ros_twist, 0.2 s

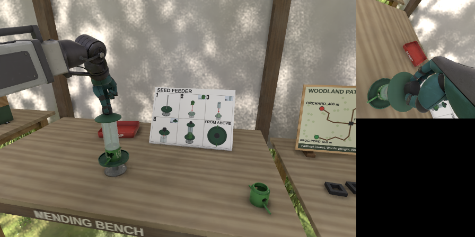R 492 -365 270, -10 -15 -98, 99 7 -11, 27, tips 16 23 122, 24 65 123, 6 65 122, -8 29 64, -17 31 56. Base. Camera -261 -473 507, 91 -20 -36, -21 -98 -1

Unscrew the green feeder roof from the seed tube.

twist: {linear: {x: -0.004, y: 0.005, z: 0.000}, angular: {x: -0.01, y: 0.00, z: 2.04}}
gripper: {position: 0.011}
thumb: {thumb_x: 0.000, thumb_y: 0.000, thumb_z: 0.000}
index: {index_x: 0.000, index_y: 0.000, index_z: 0.000}
middle: {middle_x: 0.000, middle_y: 0.000, middle_z: 0.000}
ring: {ring_x: 0.000, ring_y: 0.000, ring_z: 0.000}
little: {little_x: 0.000, little_y: 0.000, little_z: 0.000}
cmd_vel: {linear: {x: 0.000, y: 0.000}, angular: {z: 0.00}}
